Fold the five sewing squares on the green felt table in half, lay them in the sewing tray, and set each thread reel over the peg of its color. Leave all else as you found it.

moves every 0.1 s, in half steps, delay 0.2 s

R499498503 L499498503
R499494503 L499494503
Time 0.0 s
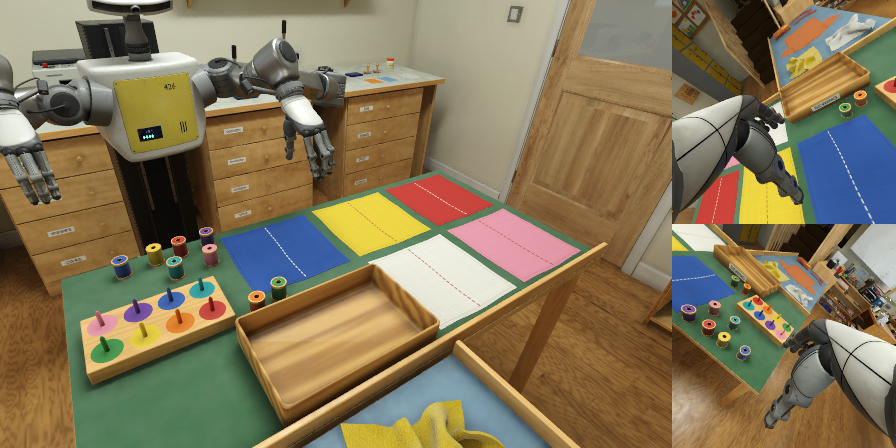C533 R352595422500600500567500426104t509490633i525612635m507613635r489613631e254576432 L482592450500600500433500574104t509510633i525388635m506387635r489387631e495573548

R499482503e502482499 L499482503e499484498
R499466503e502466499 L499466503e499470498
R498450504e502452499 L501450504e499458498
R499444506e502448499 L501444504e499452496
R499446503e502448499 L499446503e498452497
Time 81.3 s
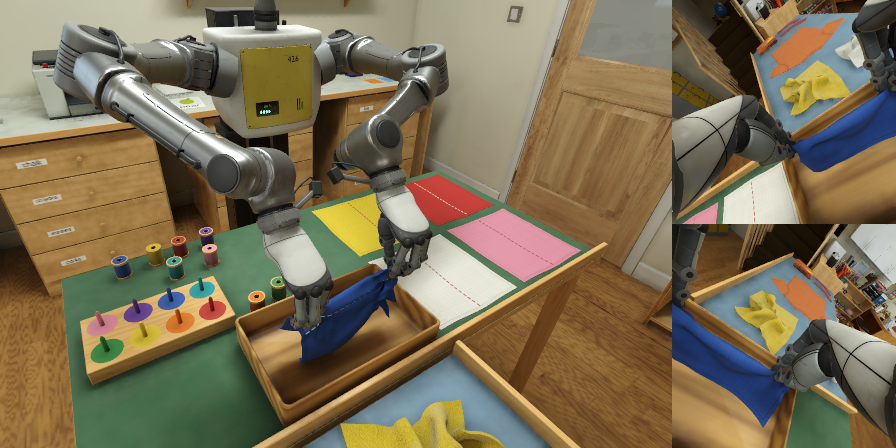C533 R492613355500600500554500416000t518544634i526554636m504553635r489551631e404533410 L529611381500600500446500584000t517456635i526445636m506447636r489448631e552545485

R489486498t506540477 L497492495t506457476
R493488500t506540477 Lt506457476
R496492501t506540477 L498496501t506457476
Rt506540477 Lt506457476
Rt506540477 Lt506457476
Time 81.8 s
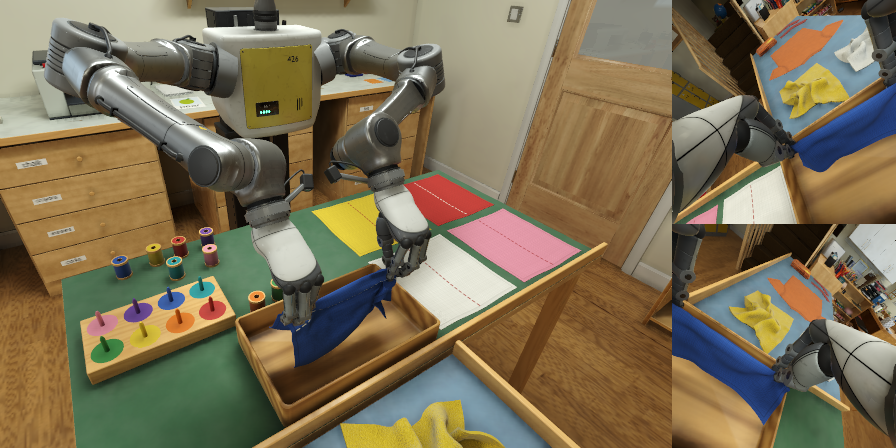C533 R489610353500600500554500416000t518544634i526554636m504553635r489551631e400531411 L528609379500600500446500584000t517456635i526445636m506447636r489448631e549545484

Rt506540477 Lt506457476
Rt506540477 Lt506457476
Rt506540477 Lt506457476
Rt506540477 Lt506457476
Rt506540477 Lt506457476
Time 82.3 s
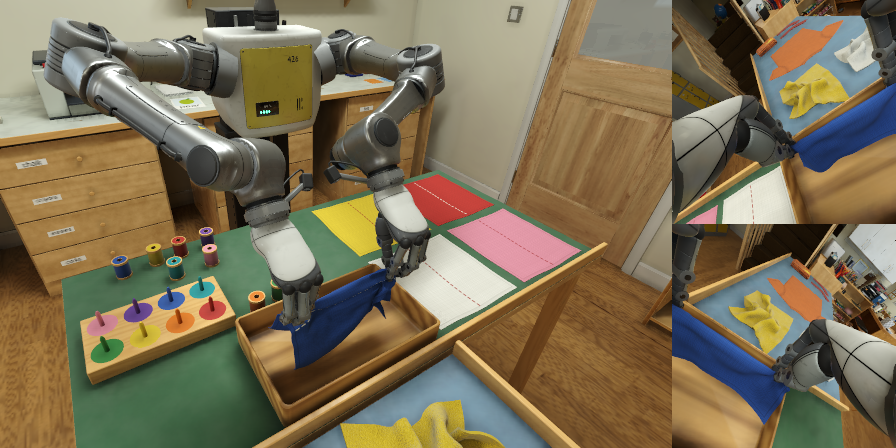C533 R489610353500600500554500416000t518544634i526554636m504553635r489551631e400531411 L528609378500600500446501584000t517456635i526445636m506447636r489448631e549545483

Rt506540477 Lt506457476
Rt506540477 Lt506457476
Rt506540477 Lt506457476
Rt506540477 Lt506457476
R501498502499498498500t506540477 L502498503t506457476
R503498501495498496500t506540477 L504498499497502499500t506457476
R502496499491496494500t506540477 L506498498496502498500t506457476
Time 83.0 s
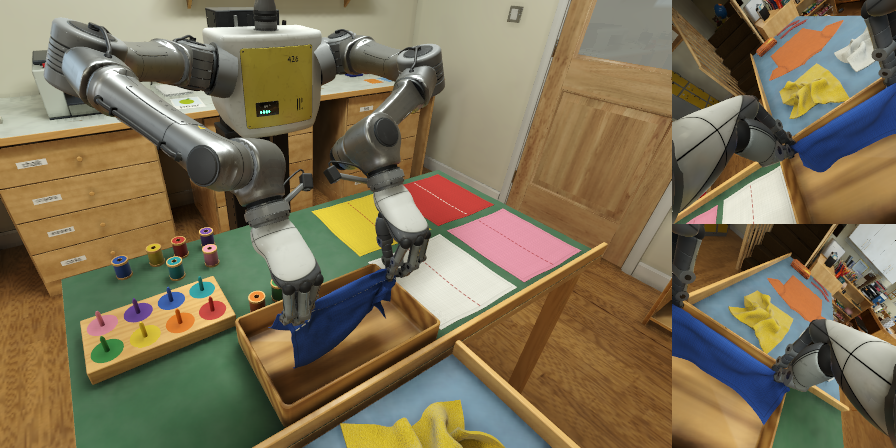C533 R489610353500600500554500416000t518544634i526554636m504553635r489551631e400531411 L528609378500600500446501584000t517456635i526445636m506447636r489448631e549545483

R503496498488496493500t506540477 L506498498495500496500t506457476
R504498495487494492500t506540477 L505496497493500497500t506457476
R504498495486494490500t506540477 L505498497493500497500t506457476
R504498495486494490500t506540477 L507498496492500496500t506457476
R504496495486494490500t506540477 L507498496492500496500t506457476
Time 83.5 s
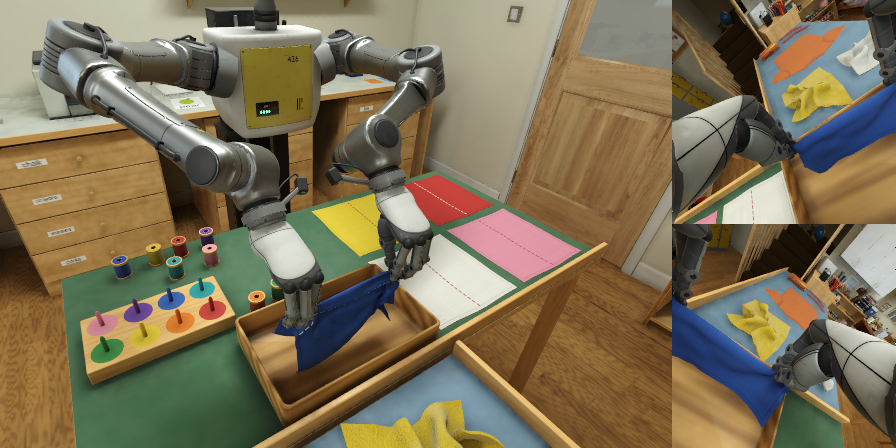C533 R490610351506599491558489419000t518544634i526554636m504553635r489551631e398532411 L530609377503600496446505584000t517456635i526445636m506447636r489448631e550546484

R507498496486494490500t506540477e500502500 L507498496492500496500t506457476
R507498496486494490500t506540477 L509498496494500494500t506457476
R507496496486494490500t506540477 L508498494495500496500t506457476
R504498495488494489500t506540477 L507498496493500497500t506457476
R502498496488494489500t506540477 L505498497492500496500t506457476
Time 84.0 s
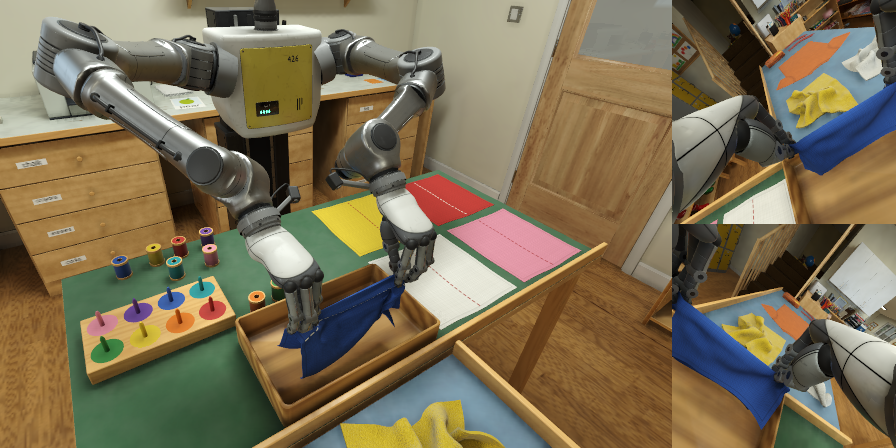C533 R492609348516597480560474424000t517544634i526554636m504553635r489551631e396531411 L532609374507599490447512584000t517456635i526445636m506447636r489448631e550547484

R504500495488494489500t506541477 L507498496492500496500t506457476
R504498495485494488500t506541477 L507498496492500496500t506457476
R504500495487494487500t506541477 L508498494492500496500t506457476
R504498495488494489500t506541477 L508498497493500497500t506457476
R506498494488494489500t506541477 L508498497493500497500t506457476
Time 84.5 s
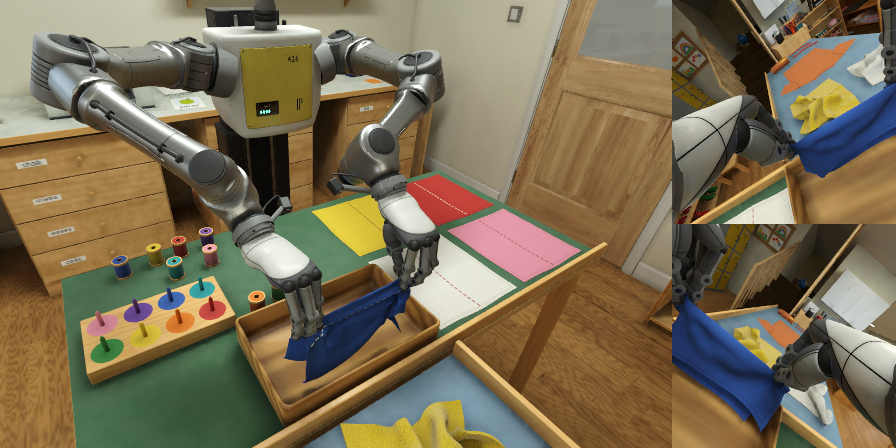C533 R493609346527592470561460432000t518544634i526554636m504553635r489551631e392536411 L533609372511598484447519583000t517456635i526445636m506447636r489448631e550549484

R504498495489494491500t506541477 L508500497493500497500t506457476
R502500496490496492500t506541477 L505500497495500496500t506457476
R501498497493498493500t506540477 L504498499t506457476
R500498500494498494500t506540477 L504496502497500499500t506457476
Rt506540477 Lt506457476
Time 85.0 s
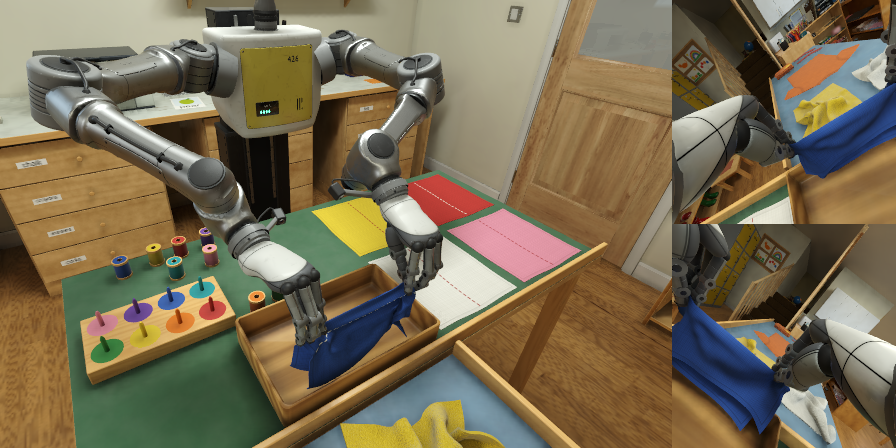C533 R495609343535586464560449439000t518545634i526554636m504553635r489551631e388544411 L535609370513597479448525582000t517456635i526445636m506447636r489448631e550550484

R501496502t506540477 L502498503t506457476
Rt506540477 Lt506457476
Rt506540477 Lt506457476
Rt506540477 Lt506457476
Rt506540477 Lt506457476
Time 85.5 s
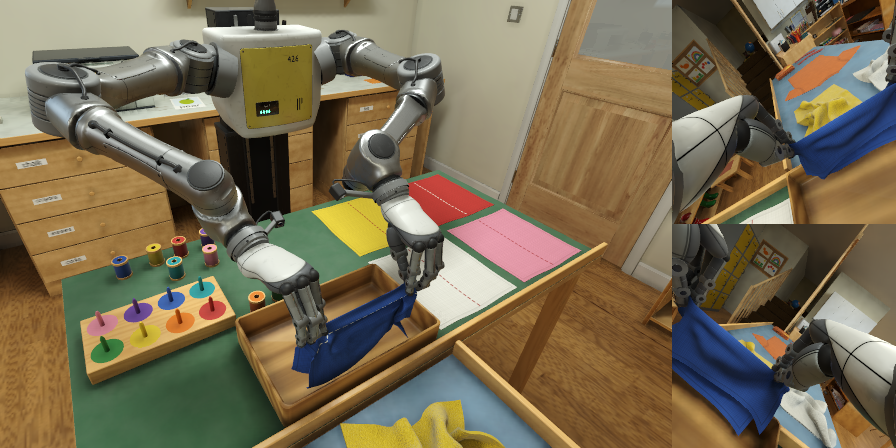C533 R495609343537585462560447440000t518545634i526554636m504553635r489551631e387547411 L535609370513597478448526581000t517456635i526445636m506447636r489448631e550551484

Rt506540477 Lt506457476
Rt506540477 Lt506457476
Rt506540477 Lt506457476
Rt506540477 Lt506457476
Rt506540477 Lt506457476
R501500502t506540477 L502500503t506457476
R503502501501500502500t506540477 L501504502t506457476
R503508498504500502500t506540477 L503508501t506457476
R504510495t506540477 L503512498499500498500t506457476e486508493
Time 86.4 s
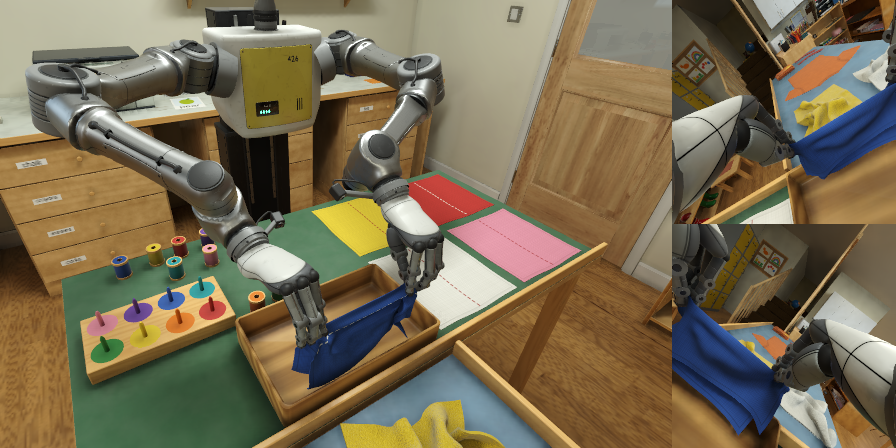C533 R495610343537585463560448440000t518545634i526554636m504553635r489551631e387547410 L535610369513597478448526581000t517456635i526445636m506447636r489448631e550551484

R503512498502500503500t506540477 L503516501t506457476
R501516502503502505500t506540477 L501518504t506457476
R497516509503502505500t506540477 L498520511502500499500t506457476
R493516514502502503500t506540477 L494518516503500501500t506457476
R488516518502502503500t506540477 L491516518t506457476
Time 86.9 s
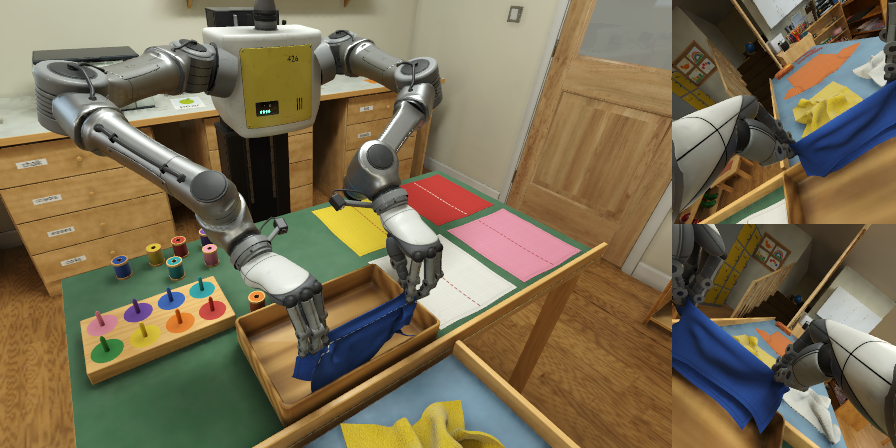C533 R496614342534587465561451438000t518545634i526554636m504553635r489551631e391546410 L536614369514597478448526581000t517456635i526445636m506447636r489448631e549553483

R489516519505500504500t506540477 L491514518t506457476
R491514518505500504500t506540477 L492514517501500502500t506457476
R491514518503502505500t506540477 L493514519t506457476
R491516518503502505500t506540477 L493514519504500502500t506457476
R491514518505502504500t506540477 L492514517504500502500t506457476
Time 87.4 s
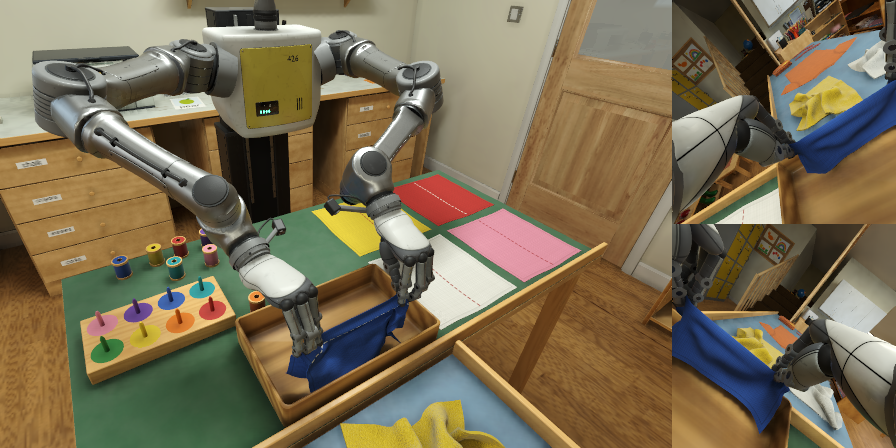C533 R493618346531589468562455435000t518545634i526554636m504553635r489551631e389547410 L533619373513597480448524582000t517456635i526445636m506447636r489448631e550555484

R491514518506502506500t506540477e509492499 L492514517504500502500t506457476
R491514518506502506500t506540477e513488498 L493516519504500502500t506457476
R492512517506502506500t506540477 L493516519504500502500t506457476
R491516518506502506500t506540477 L493516519504500502500t506457476e498504501
R491512518504502507500t506540477 L492512517504500502500t506457476
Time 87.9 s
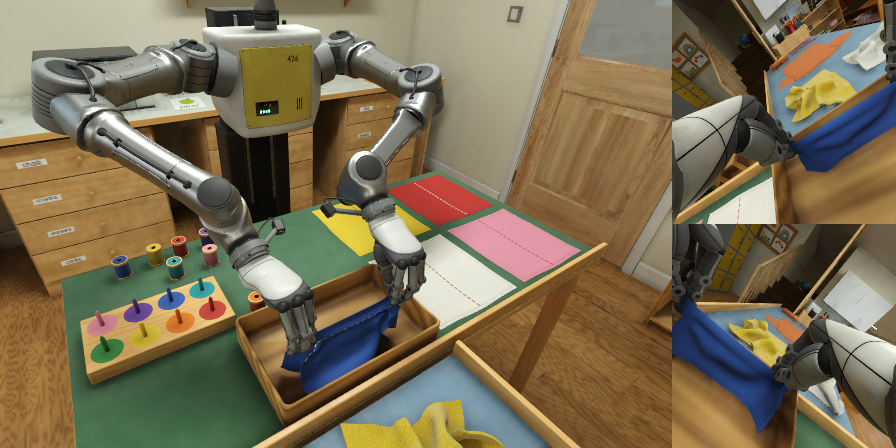C533 R490623350527592472562461432000t518545634i526554636m504553635r489551631e389546410 L531623377512598483447521582000t517456635i526445636m506447636r489448631e552557485

R489516519504502507500t506540477 L492514517504500502500t506457476
R491516518507502507500t506540477 L492516517504500502500t506457476
R491514516509502506500t506540477 L494514516504500502500t506457476
R491514516507502507500t506540477 L494514516505500504500t506457476
R491514518507502507500t505540477 L493514519t506457476
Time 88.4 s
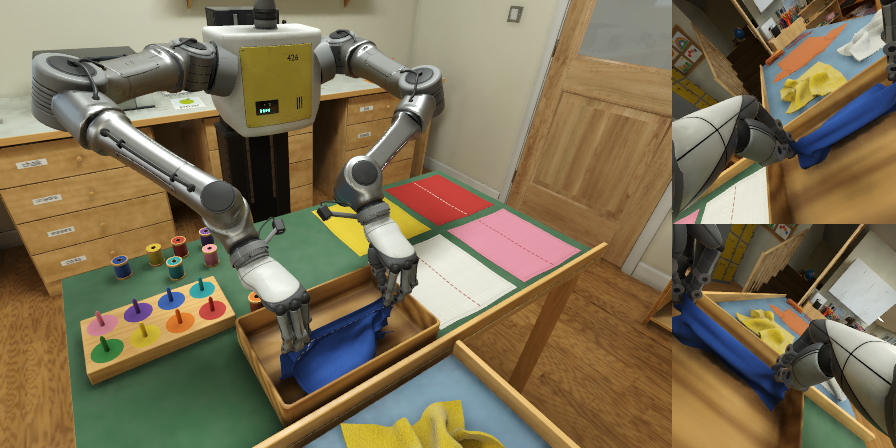C533 R488627354521595476563468429000t518545634i526554636m504553635r489551631e390544410 L528628381510599486447517583000t517456635i526445636m506447636r489448631e552558485

R492514517508502509500t505540477 L493514519504500502500t506457476
R492514517510502508500t505540477 L495514518505500504500t506457476
R491514516510502508500t505540477 L494514516505500504500t506457476
R489514517508502509500t505540477 L492514517505500504500t506457476
R491516516508502509500t505540477 L492516517505502504500t506457476
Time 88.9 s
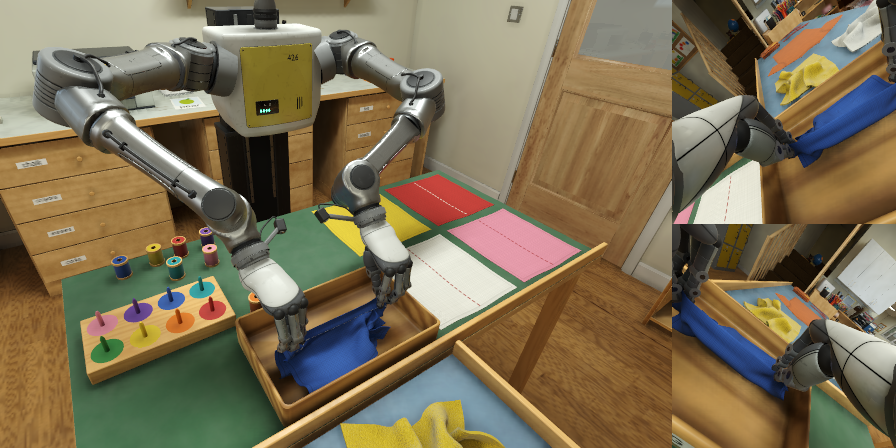C533 R485633358514598485563479425000t518545634i526554636m504554635r489551631e392542410 L526633385506599491446511583000t517456635i526445636m506447636r489448631e553560486

R491516516511502509500t505540477 L494516516507502503500t506457476
R493518514511502509500t505540477 L496518515507500503500t506457476
R493518514511504509500t505540477 L494518513507500503500t506457476
R493516512511504509500t505540477 L494516513506500506500t506457476e495504496
R495512511511502509500t505540477 L496514512505500504500t506457476
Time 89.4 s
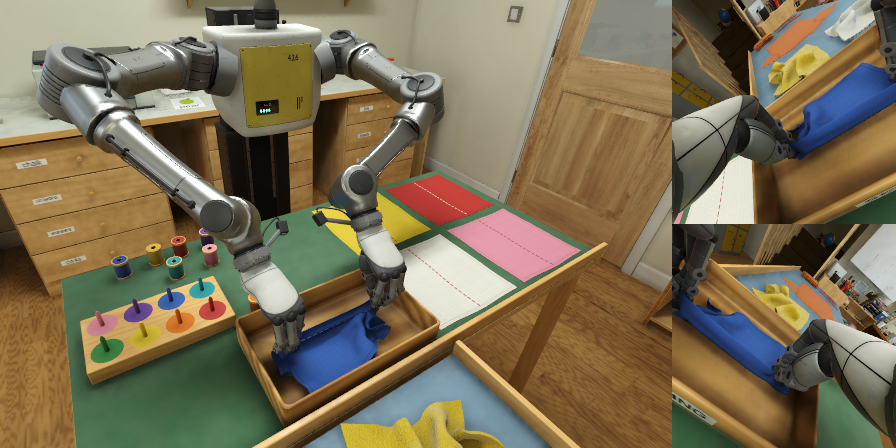C533 R483637362507600493563490423000t518545634i527554636m504554635r489551631e395541410 L524637388504600495446506584000t517456635i526445636m506447636r489448631e553562486

R497510509507502507500t505540477m502489494 L498510511505500504500t506457476
R496506508506502506500t505539477 L498506508504500502500t506457476
R497504507t505539477 L500504507t506457476
Rt505540477 Lt506457476
Rt505540477 L502498503t506457476
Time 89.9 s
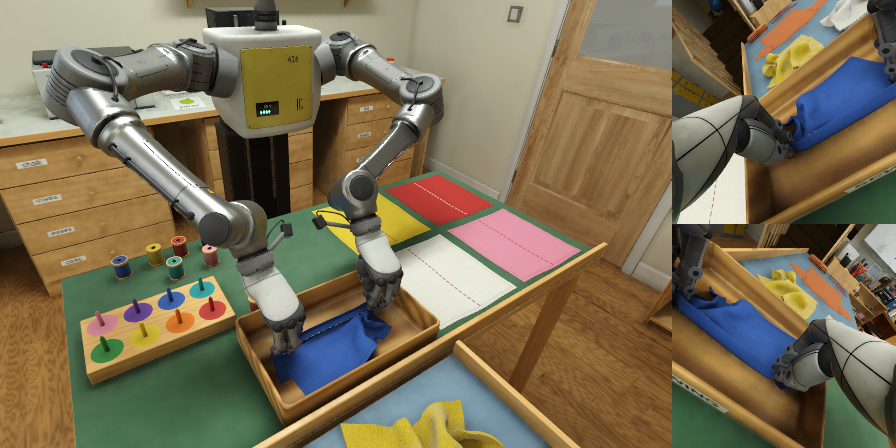C533 R481641364500600500561500421000t518546634i527554636m509555635r489551631e397542409 L522641390500600500446501584000t517456635i526445636m506447636r489448631e553563486

Rt505540477 Lt506457476
Rt505540477 Lt506457476
Rt504533482i493480490m497490494r500503500 Lt505464481i494521490m499510493r500497500
Rt501512494i497496497m497501498r500512501 Lt501486493i497504497m500497497r500491500
Rt498491499i499513500m499511499r500516501 Lt498508499i499492499m501485499r500487500
Rt497485501i498512499m499514500r500516500 Lt498514500i500486500r500485500
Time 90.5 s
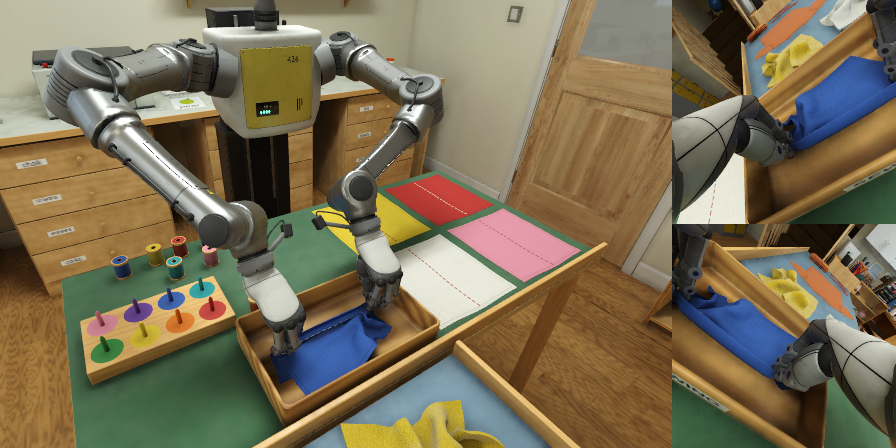C533 R481641364500600501561500421000t518546634i527555636m508557636r489553631e398542409 L522641390500600500446501584000t517456635i525444636m504447636r489447631e553563486

Rt497481502i498514499m499513501r500509499 Lt497518501i499486499m502485501
Rt498490501i499508500m499506501r500505499 Lt498510501i500491500m501493501r500493500
Rt500497500i500503500m500501500 Lt500503500i500498499m500497500
Rt500501500 Lt500499500i500501500
Lm500501500
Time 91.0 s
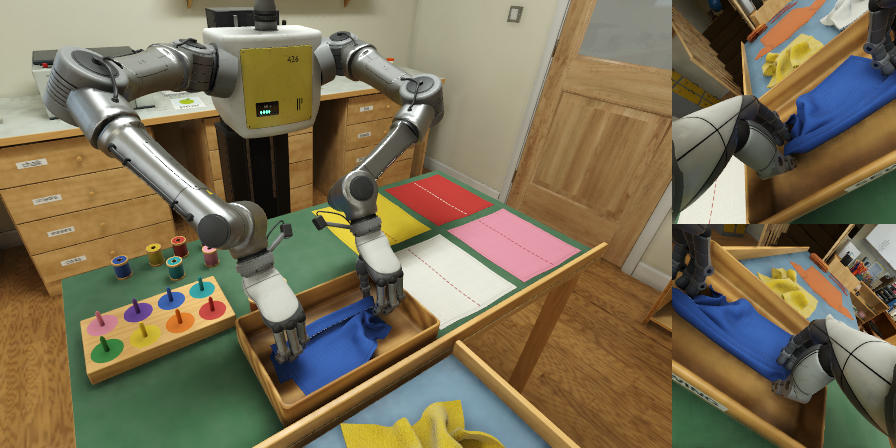C533 R481641364500600500561500421026t515530634i524572635m506572636r489571631e398542409 L523641390501600500446501584026t515471635i525428635m507428635r489429631e553563486

Ri500499500
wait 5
R499494503t500498500i500502500m500502500r500502500 L499494503t500502500i500498500m500498500r500498500
R499488503t500497500i500503500r500503500 L499490503t500503500i500497500m500497500r500497500
R499482503500502500500m500502500 L502482503
R499478503 L502478503501500502500
R500474500498502501500 L503474501
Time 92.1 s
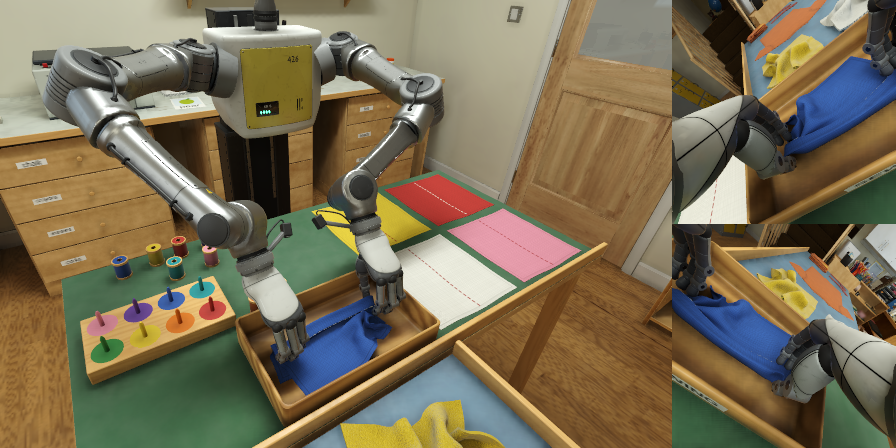C533 R481640364500600500561500421027t515529634i525572635m507573635r489573631e397541409 L523640390501600500446501584027t515471634i525428635m507428635r489427631e553562486

R501470497498504501500 L502472499
R502470496500504500500 L505470497
R504472495500504500500 L507470496
R504472492500504500500 L508472494
R506470491500504500500e510490501 L508472494500498500500
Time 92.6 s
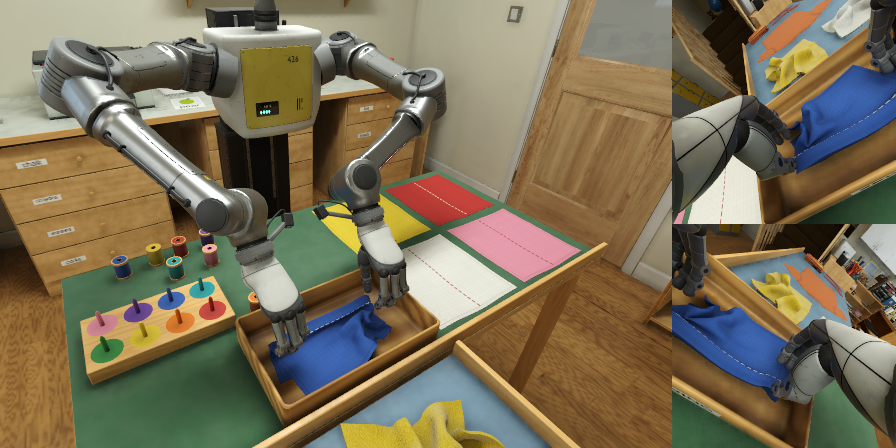C533 R481634363500600500559500419030t515527634i525573635m507573635r489574631e396538410 L523634390500600500446500584030t515473634i525426635m507426635r489426631e554559486

R504472492500504500500 L508472494
R504472492500504500500 L508472494
R503474493500504500500 L508476494e493484497
R504478495 L507478496
R503484498497502499500 L503482498
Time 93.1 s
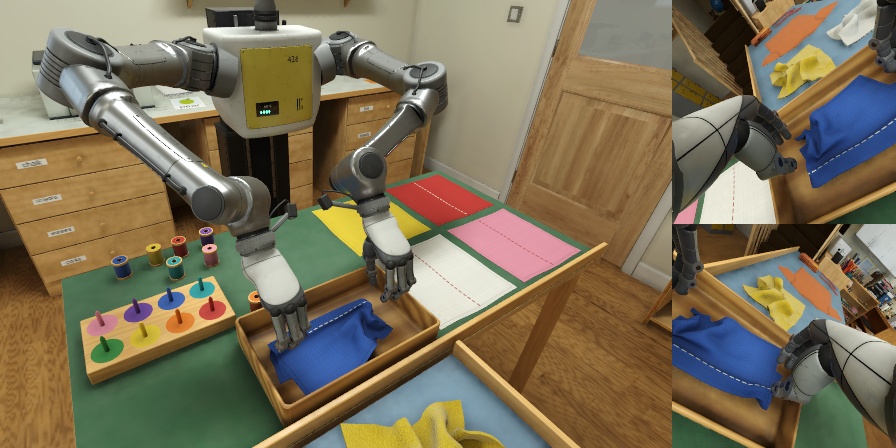C533 R482627360500600501556500417030t515527634i525573635m507573635r489574631e397535410 L525627387500600500446500584030t515473634i525426635m507426635r489426631e554555486

R502488499 L503488501
R500492500500502500500 L503490501
hold
hold
hold
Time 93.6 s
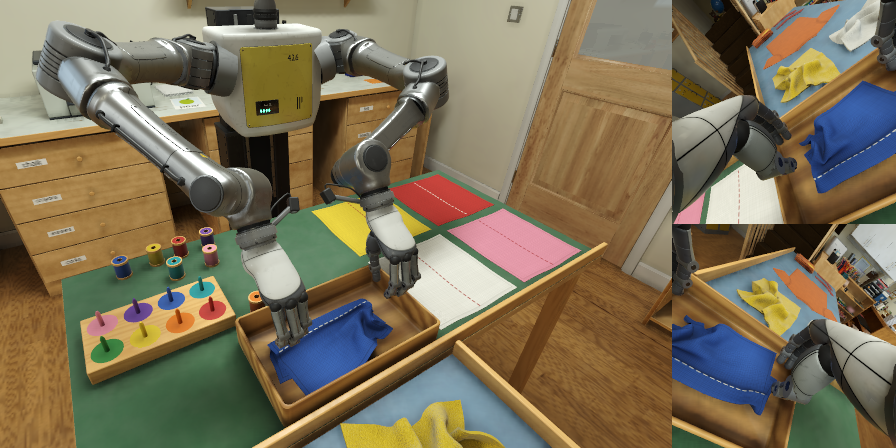C533 R483624358500600500554500416030t515527634i525573635m507573635r489574631e397533410 L526624386500600500446500584030t515473634i525426635m507426635r489426631e554552486

hold
Lt501497500i500501500m500502500r500502500
L498500504t501493500i500505500m500505500r500505500
L498502504m500505500
L497506507i500505500m500505500r500505500
L496506508t500496499m500502500
L494506509t500499500i500501500r500501500
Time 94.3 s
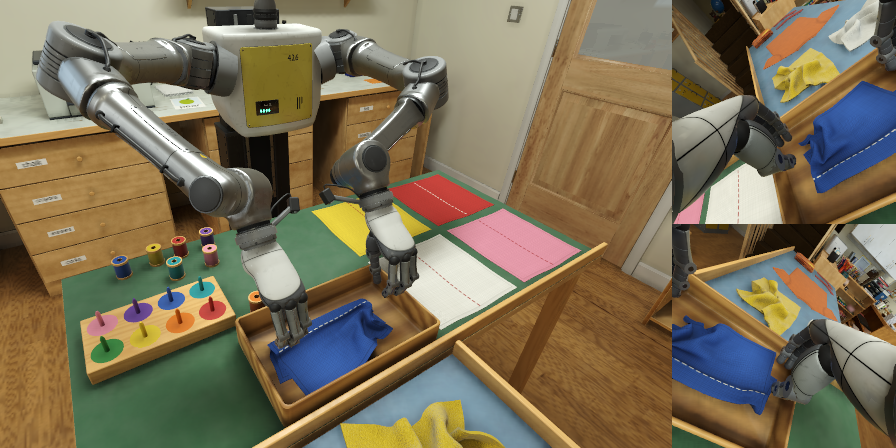C533 R483624358500600500554500416030t515527634i525573635m507573635r489574631e397533410 L526624386500600500446500584019t516466634i525431635m507431635r489430631e554552486

L493506507i500501500m500501500r500501500
L493508507
L493508507
L494506509
L494506509
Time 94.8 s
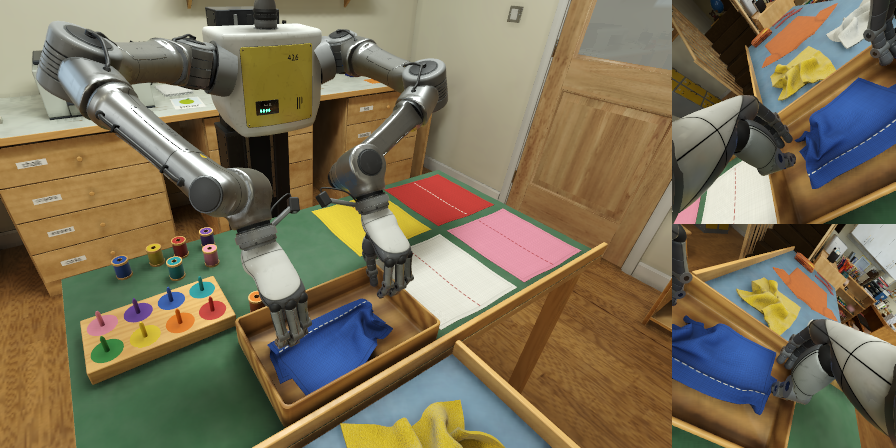C533 R483624358500600500554500416030t515527634i525573635m507573635r489574631e397533410 L524627388500600500445500584016t516465634i525433635m507434635r489433631e554554486

L494508509
L493508507
L493508507
L496506508
L496506508
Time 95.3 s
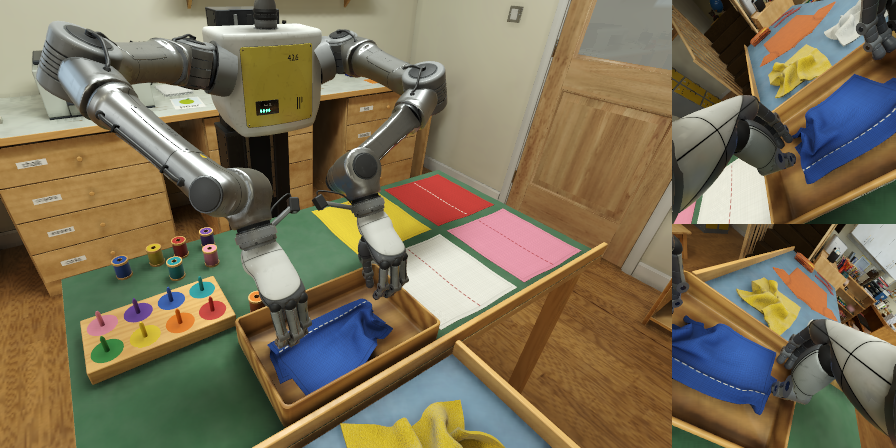C533 R483624358500600500554500416030t515527634i525573635m507573635r489574631e397533410 L522629389500600500446500584015t516465634i525433635m507434635r489433631e554556486

L496506508
L493506507
L493506507
L493508507
L494508509
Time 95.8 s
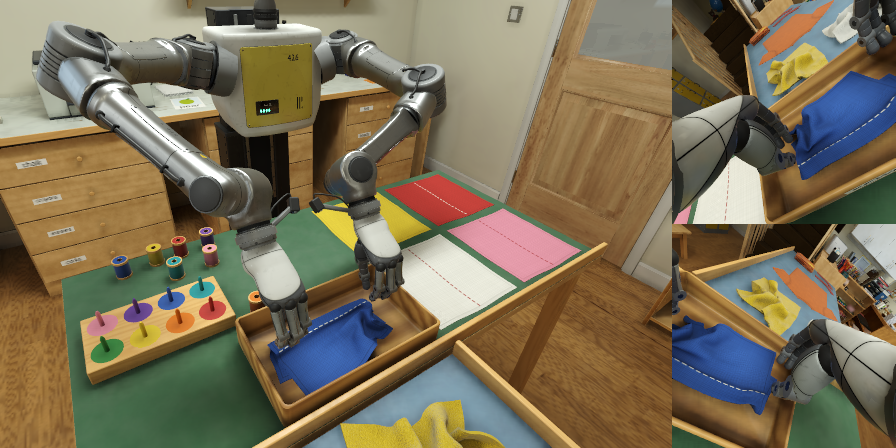C533 R483624358500600500554500416030t515527634i525573635m507573635r489574631e397533410 L521631390500600500446500584015t516465634i525433635m507434635r489433631e554557486

L494506509
L496506508
L494508506
L494508506
L494508506
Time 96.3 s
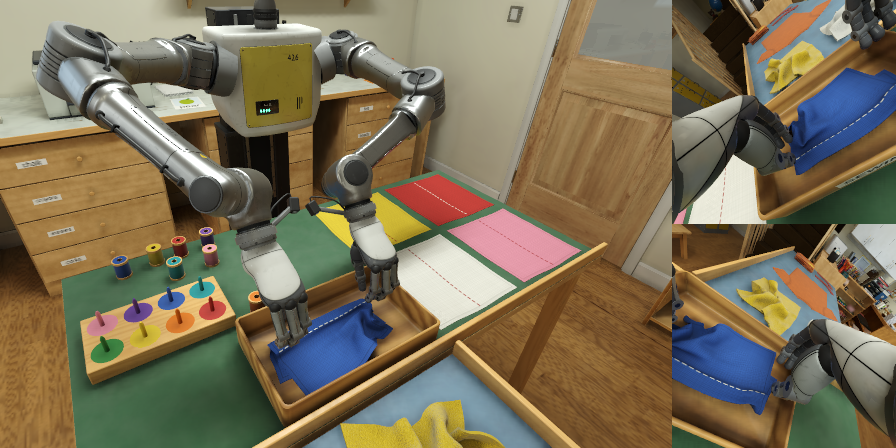C533 R483624358500600500554500416030t515527634i525573635m507573635r489574631e397533410 L519634391500600500446500584015t516465634i525433635m507434635r489433631e553558486

L496508505
L498508504e493502497
L497508502
L496508501
L496508501
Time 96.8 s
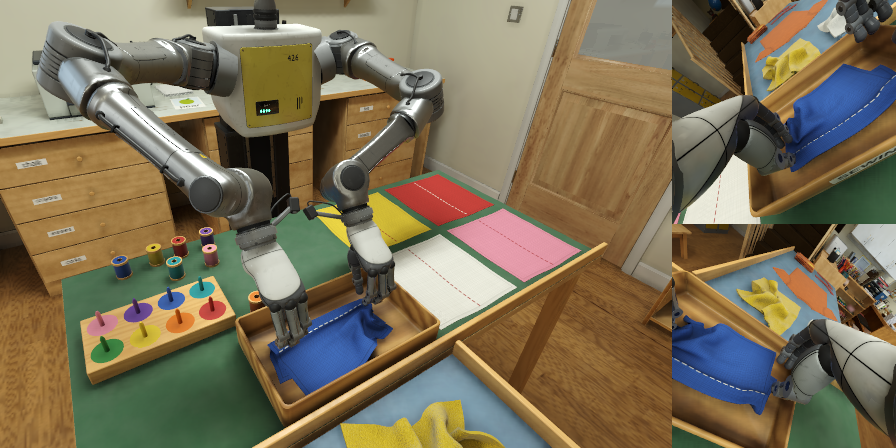C533 R483624358500600500554500416030t515527634i525573635m507573635r489574631e397533410 L518636392500600500446500584015t516465634i525433635m507434635r489433631e553560486

L496508501
L494508499
L494508499
L494506499
L493506497
